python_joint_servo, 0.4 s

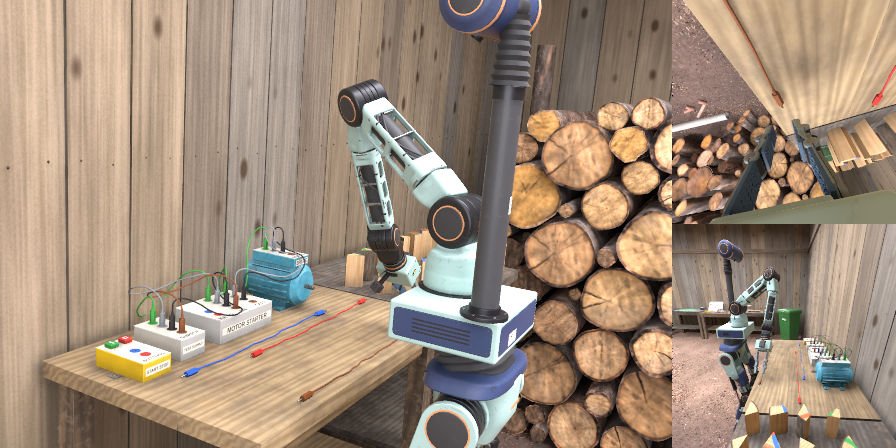R joints 8 47 -28 135 -128 24 17, 271 -367 87, -6 -66 -75, 100 -9 0, 31. Torso joints 427. Base. Camera -439 1335 646, 49 -85 -19, -86 -51 6
arm.servo_j([0.147, 0.824, -0.484, 2.364, -2.227, 0.417, 0.303])
arm.gripper.move(0.031)
torso.move(0.427)
base.move(0.000, 0.000, 0.000)

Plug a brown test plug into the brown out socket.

arm.servo_j([0.293, 0.922, -0.341, 2.355, -2.422, 0.582, 0.431])
